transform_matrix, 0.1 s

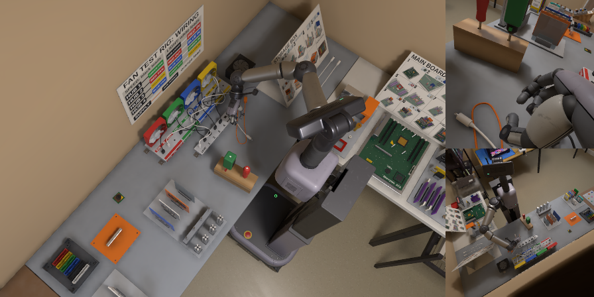R 405 -130 898, -50 2 -87, 4 100 0, 8, tips 15 25 90, 15 55 92, 5 36 62, -8 34 55. Base. Camera 77 549 2443, 18 -32 -93, -80 -60 5
matrix: -0.867 0.036 -0.498 0.405 0.029 0.999 0.021 -0.130 0.498 0.004 -0.867 0.898; gripper: 0.008; thumb: 0.015 0.025 0.090; index: 0.015 0.055 0.092; middle: 0.005 0.036 0.062; ring: -0.008 0.034 0.055
base: 0.000 0.000 0.000

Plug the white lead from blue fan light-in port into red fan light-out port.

matrix: -0.799 0.080 -0.596 0.377 0.063 0.997 0.048 -0.133 0.598 0.001 -0.802 0.862; index: 0.015 0.054 0.092
